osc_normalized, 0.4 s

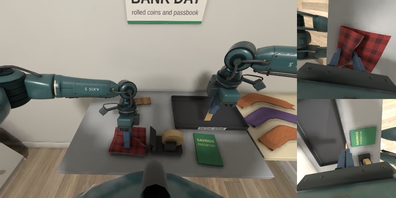R 432 -223 917, 0 -1 -100, -100 0 0, 1. L 353 92 807, -46 0 -89, 89 -1 -46, 36. Base. Camera 112 3 1268, 72 3 -69, 4 -100 0

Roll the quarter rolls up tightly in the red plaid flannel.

[0.000, 0.000, 0.000, 0.000, 0.000, 0.000, 1.00, 0.063, -0.002, -0.001, 0.004, 0.125, 0.000, 0.40, 0.000, 0.000, 0.000]
